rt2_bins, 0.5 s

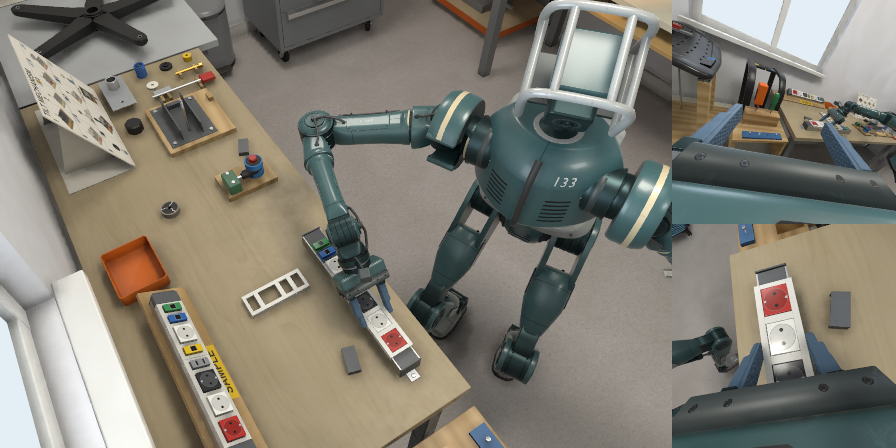R 457 -171 808, 24 56 -79, 91 -41 -1, 58. L 351 438 1037, 71 -70 -7, -69 -71 15, 110. Base. Camera 993 108 1893, -51 -36 -78, -56 83 -2

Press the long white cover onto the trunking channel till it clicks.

0 128 128 121 128 128 127 136 128 128 128 128 128 128 0 128 128 128
